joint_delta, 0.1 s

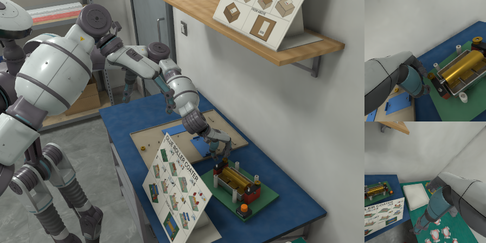R joints 105 38 -59 109 70 -106 61, 634 -103 647, 0 0 -100, 100 0 0, 119, tips 21 -14 152, 30 130 154, 6 130 155. L joints 82 51 -97 97 39 -80 108, 717 345 109, 1 -1 -100, -65 -76 0, 25, tips 20 -35 153, 30 -81 155, 6 -81 154. Torso joints 560. Base. Camera 1058 -809 1118, -34 76 -56, 92 38 -6

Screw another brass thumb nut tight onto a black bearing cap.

R499502500500500501498500 L503456506457510493492499t500500500i500501499m500500500 B500500500
